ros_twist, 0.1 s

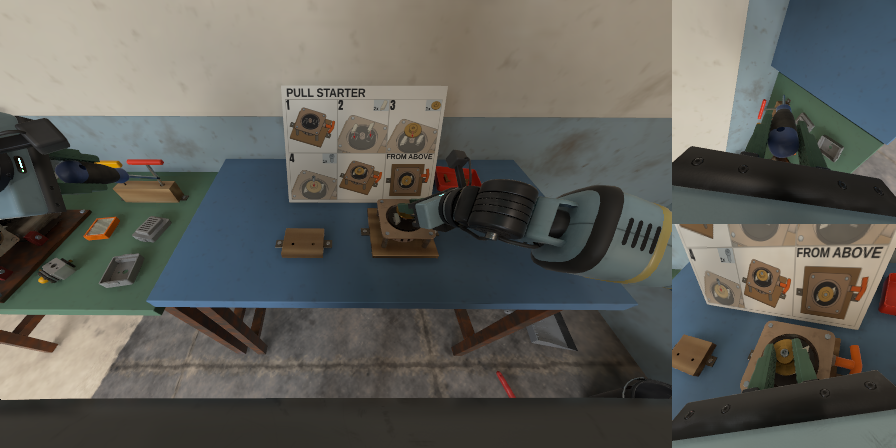R 570 -170 103, 69 33 -65, 44 -90 0, 23. L 488 382 256, 75 11 -65, -64 -12 -76, 33. Base. Head 0 50. Camera 203 0 472, 64 0 -76, 0 -100 0

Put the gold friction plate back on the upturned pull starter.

right_twist: {linear: {x: 0.000, y: 0.000, z: -0.019}, angular: {x: 0.00, y: 0.00, z: 0.00}}
right_gripper: {position: 0.018}
left_twist: {linear: {x: 0.000, y: 0.000, z: 0.000}, angular: {x: 0.00, y: 0.00, z: 0.00}}
left_gripper: {position: 0.024}
cmd_vel: {linear: {x: 0.000, y: 0.000}, angular: {z: 0.00}}
head: {pan: 0.00, tilt: 0.00}
